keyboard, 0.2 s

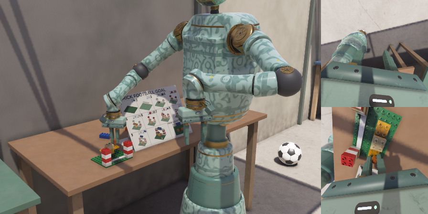R -231 611 1528, 1 100 0, -97 1 25, 14. L 118 442 1102, 1 100 -1, -96 0 -28, 51. Base. Camera 692, 0 28 96, 100 1 0

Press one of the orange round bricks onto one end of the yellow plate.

R> a2 f2 w1 x7
